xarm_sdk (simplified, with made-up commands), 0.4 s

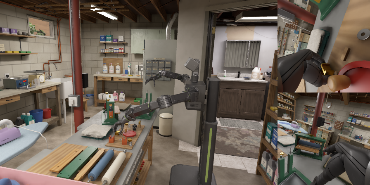R 502 -273 325, 13 52 -84, 95 18 26, 81, tips 13 -10 103, 18 89 104, 3 90 105, -11 90 102, -24 88 86. L 643 414 28, 10 41 -91, -97 24 0, 24, tips 14 -21 104, 18 -58 105, 4 -58 105, -10 -57 103, -24 -55 92. Base. Camera 158 1805 667, 22 -95 -20, -97 -23 2
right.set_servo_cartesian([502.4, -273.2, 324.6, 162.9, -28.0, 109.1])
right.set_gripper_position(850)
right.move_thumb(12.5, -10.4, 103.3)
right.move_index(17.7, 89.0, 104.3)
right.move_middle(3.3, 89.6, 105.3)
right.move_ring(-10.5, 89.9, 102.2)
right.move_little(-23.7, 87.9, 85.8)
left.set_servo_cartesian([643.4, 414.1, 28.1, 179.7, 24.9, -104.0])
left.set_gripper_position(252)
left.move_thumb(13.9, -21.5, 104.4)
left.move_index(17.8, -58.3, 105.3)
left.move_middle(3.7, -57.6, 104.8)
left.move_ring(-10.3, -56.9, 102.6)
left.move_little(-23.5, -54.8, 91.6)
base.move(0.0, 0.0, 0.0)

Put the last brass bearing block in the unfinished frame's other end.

right.set_servo_cartesian([502.1, -273.2, 324.8, 162.8, -28.0, 109.1])
left.set_servo_cartesian([642.7, 413.6, 72.0, 179.8, 24.9, -103.9])
left.set_gripper_position(93)
left.move_thumb(14.9, -42.4, 96.9)
left.move_index(17.5, -46.1, 102.0)
left.move_middle(4.0, -52.1, 102.8)
left.move_ring(-10.0, -52.5, 101.7)
left.move_little(-23.4, -55.4, 91.6)
base.move(0.0, -0.2, 0.0)
